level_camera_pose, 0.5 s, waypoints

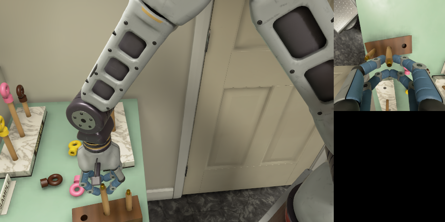R -123 619 424, 0 100 0, -99 0 -14, 11, tips 18 -13 146, 18 13 146, -18 6 143, -18 -6 143. Base. Camera 758, 4 66 75, 100 -6 0
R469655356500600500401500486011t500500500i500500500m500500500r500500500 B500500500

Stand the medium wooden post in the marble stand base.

R468616365500600500401500486000t500510496i500484494m500492496r500507496
